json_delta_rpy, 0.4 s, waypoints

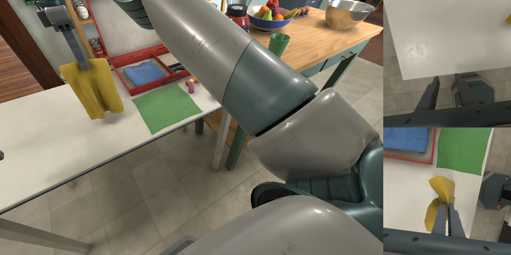R 761 -36 245, -9 0 -100, -100 1 9, 6. L 589 270 163, 0 0 -100, 1 -100 0, 40. Base. Camera 121 -41 547, 54 -36 -76, -55 -83 0

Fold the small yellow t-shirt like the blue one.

{"right": {"position": {"x": 17.2, "y": 30.3, "z": -43.7}, "rotation": {"roll": -0.1, "pitch": -8.5, "yaw": 0.0}, "grip": 0.06}, "left": {"position": {"x": 0.5, "y": 0.4, "z": -0.4}}, "base": {"forward": 0.1, "left": -0.1, "turn_left": 0.0}}
